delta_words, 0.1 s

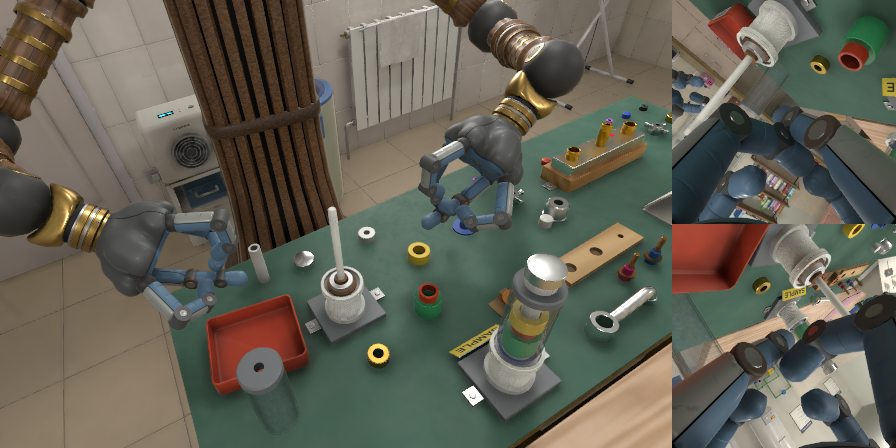R -188 434 385, 80 60 3, 60 -80 3, 14, tips 0 0 179, 10 0 139, 0 34 132, -34 0 133. L 106 436 479, -67 60 -43, 51 80 33, 15, tips 0 0 178, -18 0 139, 0 -34 132, -36 0 133. Base. Camera 601, -7 67 74, 100 10 0

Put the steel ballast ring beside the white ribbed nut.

R right 0t500500500i492500500m500500500r500500500 L right 0 tipaway 0 open 1t500500500i499500503m500500501r502500499 B500500500
